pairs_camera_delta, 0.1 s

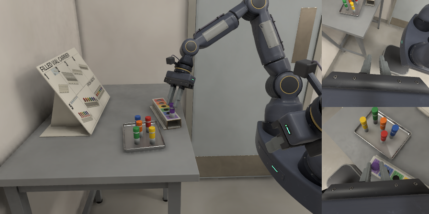R 45 -14 965, -29 96 -3, -79 -22 58, 21. L 234 76 496, -17 45 88, 96 -12 25, 20. Base. Camera 448, -2 -93 -38

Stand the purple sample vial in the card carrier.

R: position x=+0 y=+18 z=+8 rotation rx=+0.0 ry=+0.1 rz=+0.0 grip=-9 | L: position x=+0 y=+0 z=+0 rotation rx=-0.1 ry=+0.0 rz=+0.0 | base forward=+0 left=+0 turn_left=+0.0
